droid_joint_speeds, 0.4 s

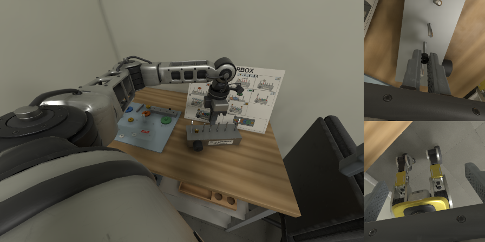R joints 110 34 -71 118 -60 107 -89, 300 -100 324, 0 0 -100, 0 -100 0, 110. L joints 80 51 -79 101 -96 94 7, 453 234 120, 0 0 -100, -67 -74 0, 11. Torso joints 438. Base. Head 45 43. Camera 99 59 466, 52 52 -68, 71 -71 0

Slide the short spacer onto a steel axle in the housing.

[0.00, 0.00, 0.00, 0.00, 0.00, 0.00, 0.00, 0.00, -0.15, -0.01, -0.07, -0.03, -0.13, -0.16, -0.01, 1.00, 0.000, 0.000, 0.000, 0.000, 0.00, 0.00]
